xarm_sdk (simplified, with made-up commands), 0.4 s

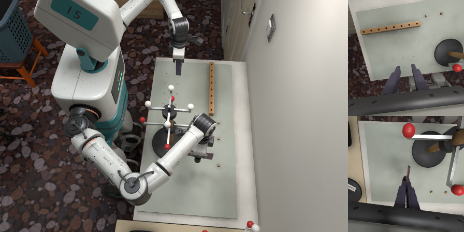R 486 -226 191, 0 0 -100, 13 99 0, 4. L 380 174 248, 0 0 -100, -1 -100 0, 36. Base. Camera 414 -648 1235, -4 50 -87, 100 6 0
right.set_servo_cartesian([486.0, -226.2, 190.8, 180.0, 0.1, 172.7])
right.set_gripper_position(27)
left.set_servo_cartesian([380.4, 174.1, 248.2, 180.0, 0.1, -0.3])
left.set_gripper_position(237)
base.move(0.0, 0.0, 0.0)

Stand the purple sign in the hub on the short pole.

right.set_servo_cartesian([482.7, -215.4, 303.3, 180.2, -0.1, 191.7])
right.set_gripper_position(0)
